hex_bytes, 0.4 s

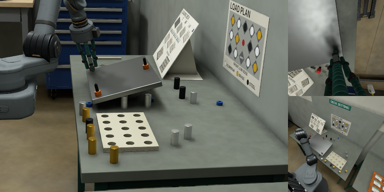R -201 580 2004, 21 95 24, -71 31 -63, 28. Base. Camera 1483, 2 33 94, 100 -5 0

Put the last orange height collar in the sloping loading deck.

800800800800800800B1D800800800
